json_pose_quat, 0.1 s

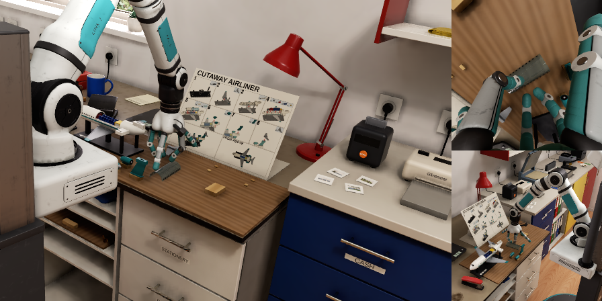R 534 94 69, 0 0 -100, -20 98 0, 25, tips 0 -21 146, 113 -37 129, 12 17 147, -12 17 147, -112 -36 129. Base. Camera -449 -786 661, 77 51 -39, 60 -79 13
{"arm": {"position": [0.534, 0.094, 0.069], "rotation": [0.001, -0.101, 0.995, 0.000], "gripper": 0.025, "thumb": [0.000, -0.021, 0.146], "index": [0.113, -0.037, 0.129], "middle": [0.012, 0.017, 0.147], "ring": [-0.012, 0.017, 0.147], "little": [-0.112, -0.036, 0.129]}, "base": [0.000, 0.000, 0.000]}

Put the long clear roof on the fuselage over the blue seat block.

{"arm": {"position": [0.534, 0.094, 0.066], "gripper": 0.040, "thumb": [0.000, -0.030, 0.146], "index": [0.112, -0.036, 0.130], "middle": [0.017, 0.024, 0.147], "ring": [-0.017, 0.024, 0.147], "little": [-0.112, -0.037, 0.129]}}
